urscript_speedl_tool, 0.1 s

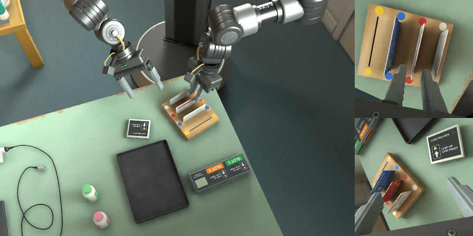R -96 982 627, 43 80 -41, -88 48 2, 94. L 61 1029 641, -22 96 -15, -57 0 82, 22. Camera 1105, 0 88 47, 100 0 0

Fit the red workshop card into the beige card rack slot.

speedl(in_tool([0.000, 0.000, 0.000, 0.00, 0.00, 0.00]), a=5) # right
rq_move(36) # right
speedl(in_tool([-0.032, 0.038, -0.170, 0.00, 0.00, 0.00]), a=5) # left
rq_move(204) # left
